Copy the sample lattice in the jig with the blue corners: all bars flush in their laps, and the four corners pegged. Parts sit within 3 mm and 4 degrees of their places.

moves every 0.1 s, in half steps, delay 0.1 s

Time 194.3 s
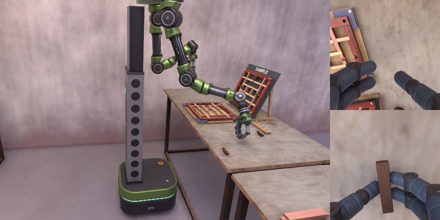C520 R625655591500600499452501588009t500487644i512513646m488513646e536582632 L565596785513599506505493600023t500521645i512480647m488481646e484587749

R472476662497442501500
R469488669497438501500
R468496671498434499500
R470500672498432499500
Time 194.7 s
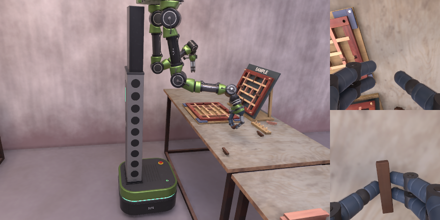C520 R620652618500600497425502566009t500487644i512513646m488513646e522586640 L565596785513599506505493600023t500521645i512480647m488481646e484587749

R470500672498430499500
R470500672498430499500
R470500670501428498500
R470502670501428498500
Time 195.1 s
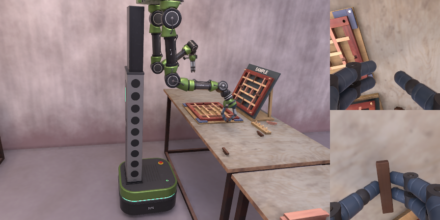C520 R616652647502600495405504531009t500487644i512513646m488513646e513587642 L565596785513599506505493600023t500521645i512480647m488481646e484587750

R469504667501428498500
R472506662501430498500
R474510641501440498500
R481518613501452498500
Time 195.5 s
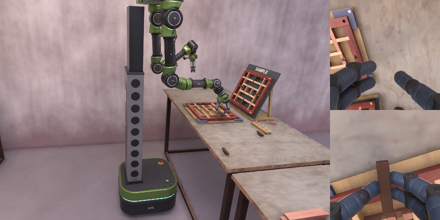C520 R611653673505600496400505491009t500487644i512513646m488513646e511587643 L565596785513599506505493600023t500521645i512480647m488481646e484587750

R486524574503468499500
R492526540503482499500
R495522517
R498518506
